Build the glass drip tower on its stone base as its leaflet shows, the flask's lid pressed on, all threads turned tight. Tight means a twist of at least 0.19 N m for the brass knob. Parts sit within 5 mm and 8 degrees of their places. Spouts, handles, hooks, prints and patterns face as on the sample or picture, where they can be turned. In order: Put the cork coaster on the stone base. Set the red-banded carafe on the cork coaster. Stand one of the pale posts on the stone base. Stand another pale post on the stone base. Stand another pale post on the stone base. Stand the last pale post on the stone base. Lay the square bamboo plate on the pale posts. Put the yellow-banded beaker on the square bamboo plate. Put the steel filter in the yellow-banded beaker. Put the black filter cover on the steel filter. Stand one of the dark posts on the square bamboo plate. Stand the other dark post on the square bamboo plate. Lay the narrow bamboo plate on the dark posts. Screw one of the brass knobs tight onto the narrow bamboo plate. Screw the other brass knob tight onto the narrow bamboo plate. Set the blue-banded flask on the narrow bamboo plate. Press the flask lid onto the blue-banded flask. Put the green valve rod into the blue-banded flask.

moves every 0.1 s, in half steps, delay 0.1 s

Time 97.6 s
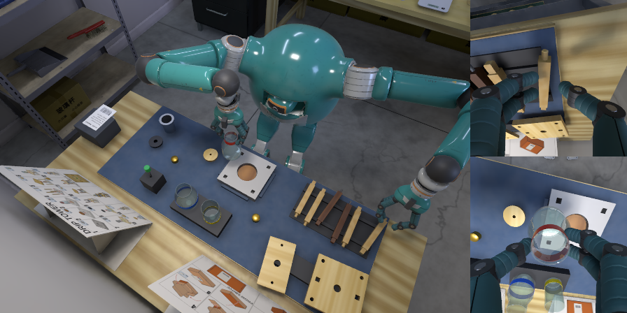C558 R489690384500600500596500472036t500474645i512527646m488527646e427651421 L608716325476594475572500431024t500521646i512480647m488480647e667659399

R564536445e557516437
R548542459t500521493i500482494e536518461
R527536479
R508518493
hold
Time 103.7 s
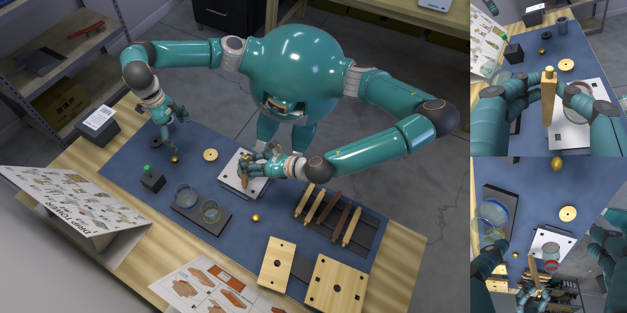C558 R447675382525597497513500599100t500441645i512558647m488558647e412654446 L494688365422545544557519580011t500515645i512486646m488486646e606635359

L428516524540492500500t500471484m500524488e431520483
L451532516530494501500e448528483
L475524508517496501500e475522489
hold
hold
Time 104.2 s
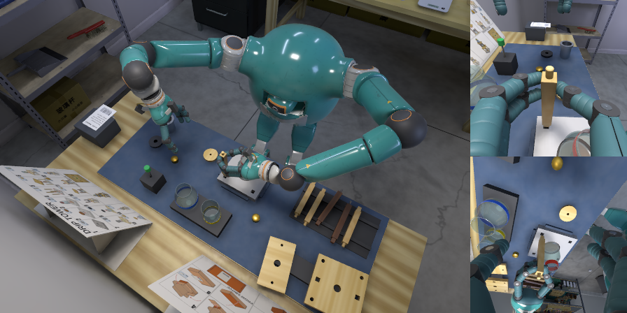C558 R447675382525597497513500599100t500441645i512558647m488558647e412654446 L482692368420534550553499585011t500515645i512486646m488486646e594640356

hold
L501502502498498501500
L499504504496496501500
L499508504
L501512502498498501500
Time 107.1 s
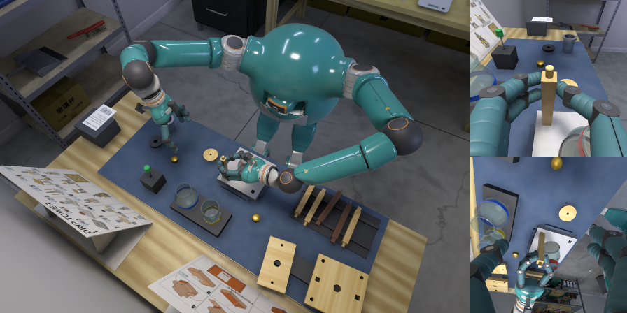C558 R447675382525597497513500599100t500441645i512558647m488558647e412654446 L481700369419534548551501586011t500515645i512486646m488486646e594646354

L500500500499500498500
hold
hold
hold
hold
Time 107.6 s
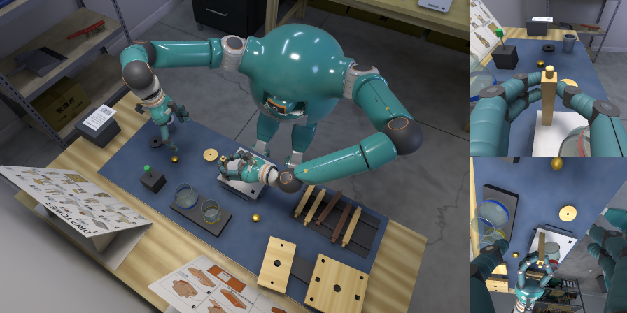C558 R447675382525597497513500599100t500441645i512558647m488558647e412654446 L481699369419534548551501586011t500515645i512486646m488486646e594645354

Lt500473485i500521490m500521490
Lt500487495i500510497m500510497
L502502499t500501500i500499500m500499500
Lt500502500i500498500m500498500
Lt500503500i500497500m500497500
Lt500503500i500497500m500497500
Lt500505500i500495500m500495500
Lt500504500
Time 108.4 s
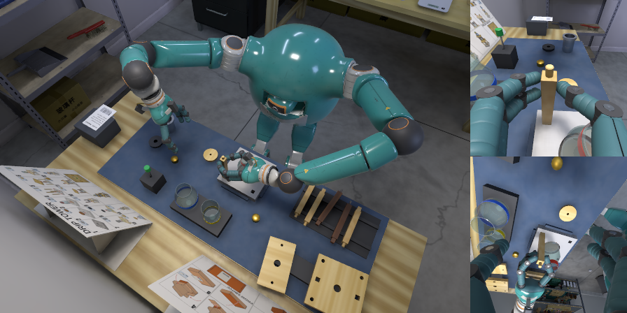C558 R447675382525597497513500599100t500441645i512558647m488558647e412654446 L482700369419535548551501586019t500519645i512482647m488483647e594645354

hold
hold
hold
L513482494494502502500
L529458484486506502500
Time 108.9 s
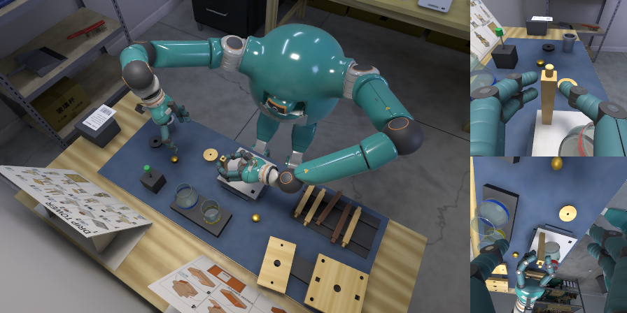C558 R447675382525597497513500599100t500441645i512558647m488558647e412654446 L483698369419535548552502585026t500522645i512479647m488479647e595644355

L536458480469518508500
L536476480450528514500t500499500i500501500m500501500
L534492481440536517500t500498499i500502499m500503499
L532498481439540518500t500499500i500501500m500501500
L532502483440540517500
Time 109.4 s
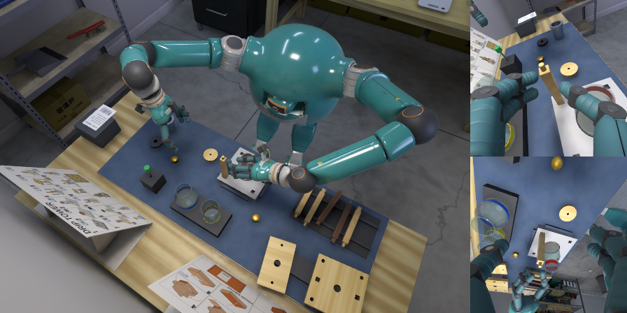C558 R447675382525597497513500599100t500441645i512558647m488558647e412654446 L492693363427547550569544558024t500521645i512480646m488481646e600638357

L535504484442542517500
L532506483445546518500
L532508483445548518500
L532510483447550517500
L532508483449552519500
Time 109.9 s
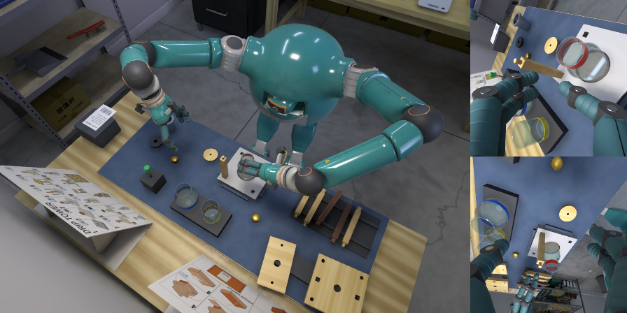C558 R447675382525597497513500599100t500441645i512558647m488558647e412654446 L502695359440562550569572494024t500521645i512480647m488480647e603638358

L532510483451552518500
L531512486453554517500e502502499
L531512486455558517500e497502499
L530510484459560517500e497506497
L530512484461560517500
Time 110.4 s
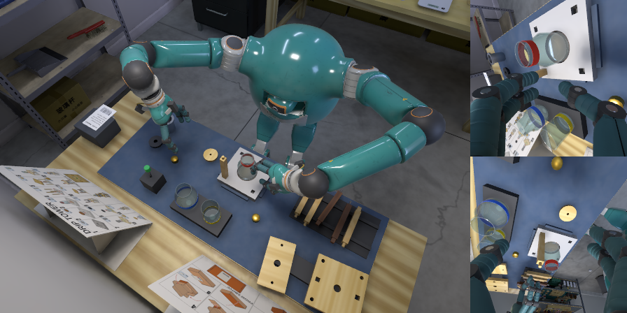C558 R447675382525597497513500599100t500441645i512558647m488558647e412654446 L511698354454574549535566433024t500521645i512480647m488480647e604640357

L530512484461560517500
L533512485463562516500
L533512485467564515500
L531514486469566514500
L531514486471568514500
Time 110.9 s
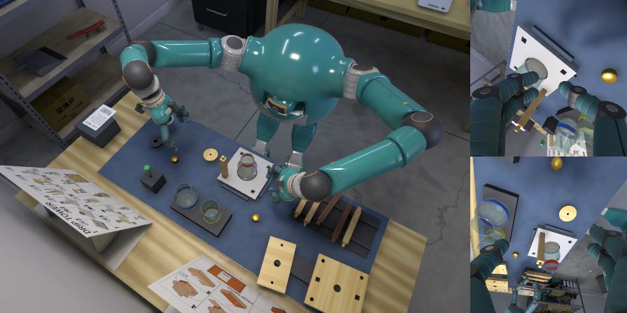C558 R447675382525597497513500599100t500441645i512558647m488558647e412654446 L521702350470584545477540411024t500521645i512480647m488480647e604643356

L530514484475570514500
L530514484477570514500e492506496
L529514486479570513500
L529514486481572513500
L531518486483572512500
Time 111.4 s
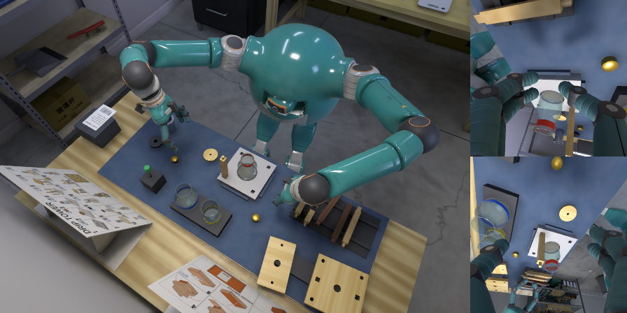C558 R447675382525597497513500599100t500441645i512558647m488558647e412654446 L530706345488590541421516441024t500521645i512480647m488480647e603646354

L529518486487572511500
L529518486489574510500
L529518484490574509500e492508496
L529522486494574506500e489504497
L527522487496574506500
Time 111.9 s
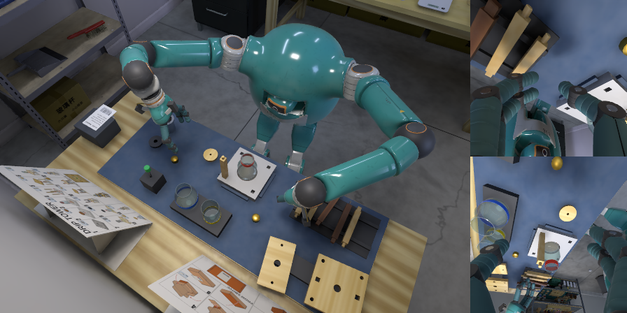C558 R447675382525597497513500599100t500441645i512558647m488558647e412654446 L538711341506594534400504505024t500521645i512480647m488480647e602649353

L522528489500574506500
L516532493502570506500
L510526497501548502500
L504510499500520500500
hold
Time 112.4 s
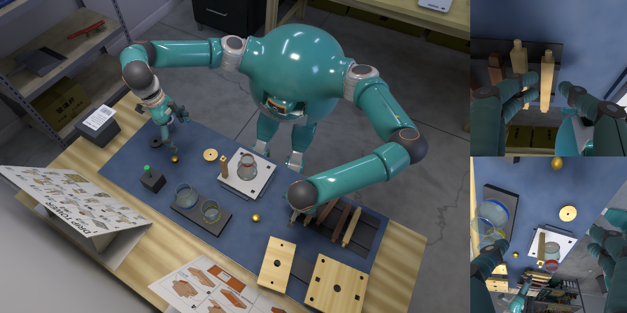C558 R447675382525597497513500599100t500441645i512558647m488558647e412654446 L542717339518594529415501553024t500521645i512480647m488480647e599653352

hold
L499510498
L501518496
L501516496501500502500
L499512498
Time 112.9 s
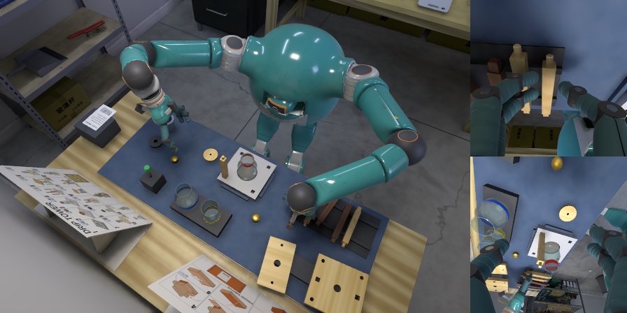C558 R447675382525597497513500599100t500441645i512558647m488558647e412654446 L543720338518594529415500553024t500521645i512480647m488480647e599654351

L500510500
L500510500
L500508500
L500508500
L500510500i500499500
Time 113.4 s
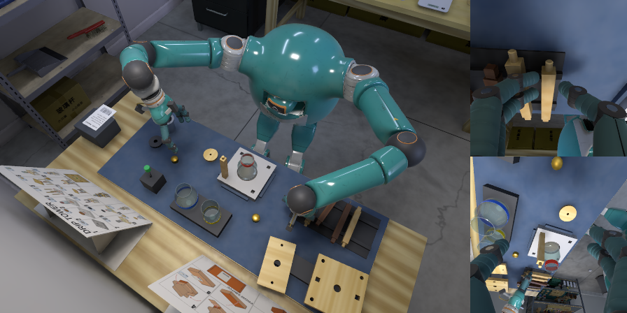C558 R447675382525597497513500599100t500441645i512558647m488558647e412654446 L542722338518594529415500553024t500521645i512481646m488480647e599656351

L502510499
L502510499i500498501
L502510499t500497501i500502501m500504500
L500508500t500496501i500503501m500505500
Lt500496500i500504500m500505500
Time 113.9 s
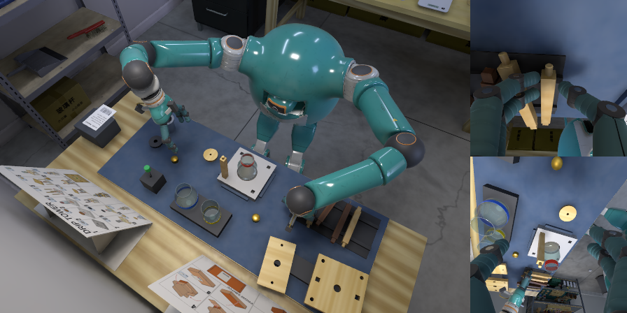C558 R447675382525597497513500599100t500441645i512558647m488558647e412654446 L542724338518594529415500553019t500519646i512483647m488483647e599656351

Lt500494500i500505500m500505500
Lt500499500i500505500m500500501
Lt500494498i500503499m500504499
Lt500482492i500512495m500513495
Lt500472484i500520490m500522489
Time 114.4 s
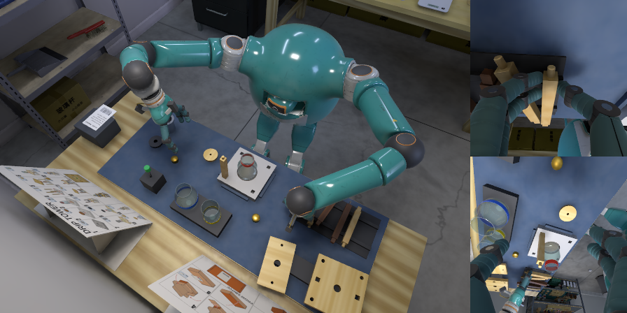C558 R447675382525597497513500599100t500441645i512558647m488558647e412654446 L542724338518594529415500553013t500516646i512486646m488486647e599657351

L500500500t500470483i500522489m500524488
L502486499t500470483i500523489m500524488
L500468500503500501500t500471484
L499448503505506509500
L496434508508514518500e517474507
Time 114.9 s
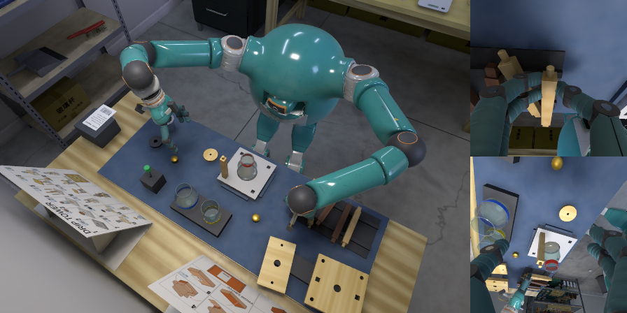C558 R447675382525597497513500599100t500441645i512558647m488558647e412654446 L542718338516594531416496554011t500515645i512487646m488486646e601654352

L487434517512524530500
L478440528512530538500
L471452539514532542500
L466460545512532544500
L463466548509532546500
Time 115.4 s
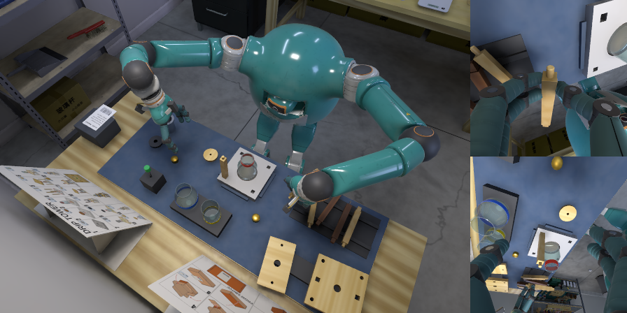C558 R447675382525597497513500599100t500441645i512558647m488558647e412654446 L535703347492591540441463572011t500515645i512487646m488486646e608652353

L461472548505530547500
L458476552503530547500e521512501
L458478552501528548500e524512503
L458480552499528549500
L460482551497526547500
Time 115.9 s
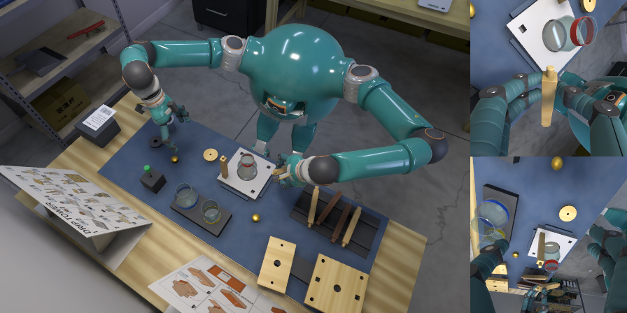C558 R447675382525597497513500599100t500441645i512558647m488558647e412654446 L523696361465581547485445582011t500515645i512487646m488486646e615656354

L459482554495524550500
L459482554491524551500
L458484552489522550500
L456486552487520551500
L457488554485518551500e506528498
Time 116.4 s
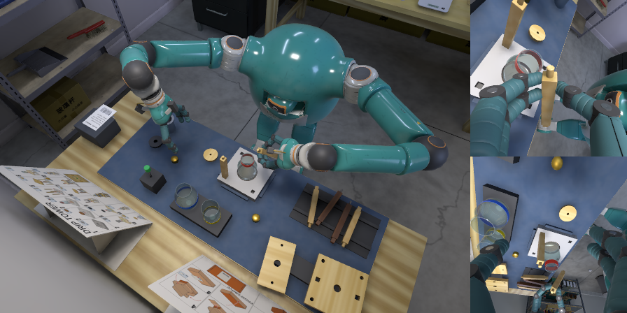C558 R447675382525597497513500599100t500441645i512558647m488558647e412654446 L511691376441562551528456586011t500515645i512487646m488486646e618665353

L457488554483514552500
L457492554481512550500
L459498554480512549500
L464516543481508544500
L473530534485506537500
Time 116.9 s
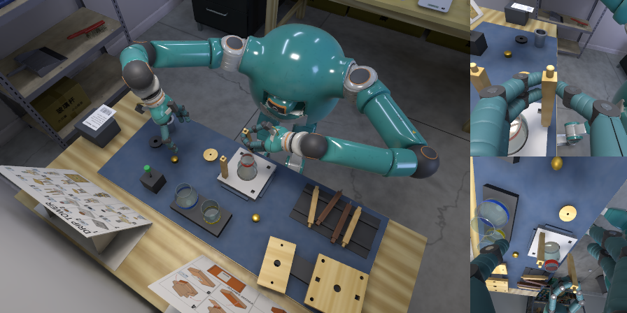C558 R447675382525597497513500599100t500441645i512558647m488558647e412654446 L499690391423540550551491586011t500515645i512487646m488486646e617675352

L485522520492504521500
hold
hold
L502500499500498500500
hold
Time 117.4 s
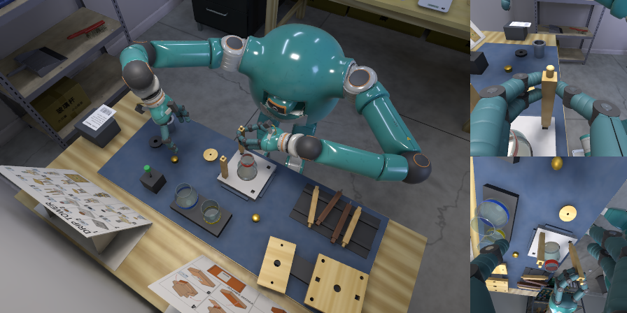C558 R447675382525597497513500599100t500441645i512558647m488558647e412654446 L497692393420534549552500585011t500515645i512487646m488486646e617680352

hold
L499508498500498500500
L501514497501496502500
L501516497
L502516499
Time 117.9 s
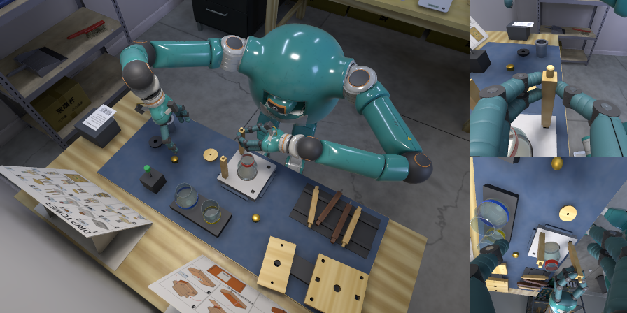C558 R447675382525597497513500599100t500441645i512558647m488558647e412654446 L497694393419533548551500586011t500515645i512487646m488486646e618681352

L500512500
hold
hold
L500504500
L500498500501500497500t500472485i500524488m500525487
hold
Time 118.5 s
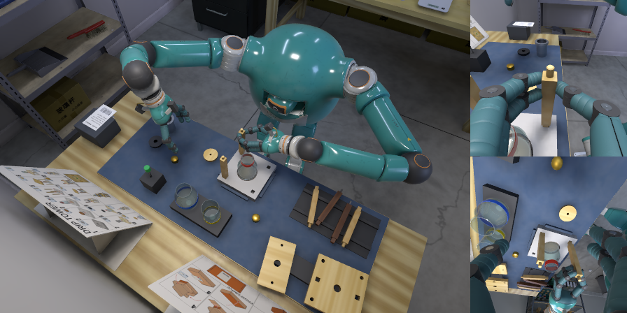C558 R447675382525597497513500599100t500441645i512558647m488558647e412654446 L497695393419533548551500586011t500515645i512487646m488486646e618681352

L499500503502500499500
L499506503
L500510500
hold
hold
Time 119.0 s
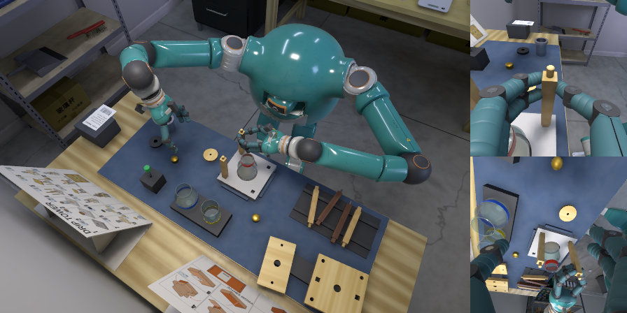C558 R447675382525597497513500599100t500441645i512558647m488558647e412654446 L497696393419533548551499586011t500515645i512487646m488487646e618682352

hold
L501504502
L501508502
L500512500
L500514500
L500514500
L500514500e500502500
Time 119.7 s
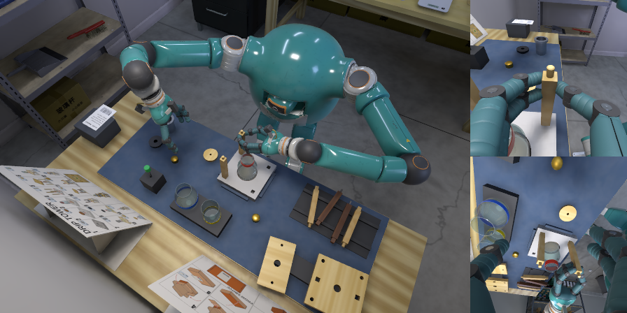C558 R447675382525597497513500599100t500441645i512558647m488558647e412654446 L497698393419533548551499586011t500515645i512487646m488486646e618684353

L500514500e500502500
L500514500e498502501
L500518500
L500524500
L499500498500500500500t500471483i500523489m500523489
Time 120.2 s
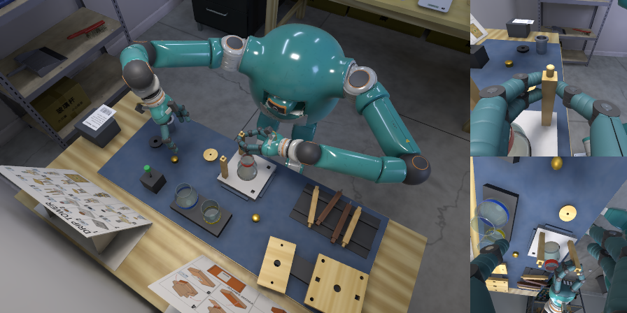C558 R447675382525597497513500599100t500441645i512558647m488558647e412654446 L497699393418531548550500586011t500515645i512487646m488487646e618684353

L500500500499500498500
hold
R500498500
hold
hold
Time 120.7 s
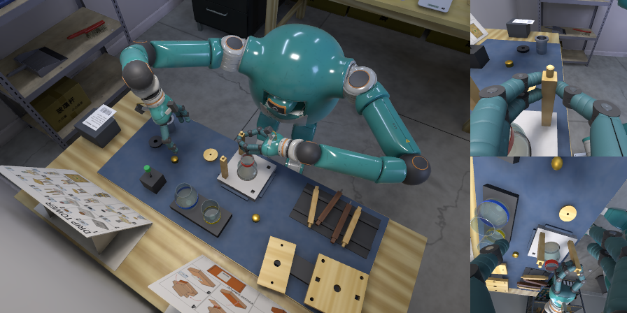C558 R447675382525597497513500599100t500441645i512558647m488558647e412654446 L497699393418532548550500586011t500515645i512487646m488486646e618684353

Lt500473486i500521490m500521490
L500502500499502498500t500487495i500510497m500510497
Lt500501500i500499500m500499500
Lt500502500i500498500m500498500
Lt500503500i500497500m500497500
Lt500503500i500497500m500497500
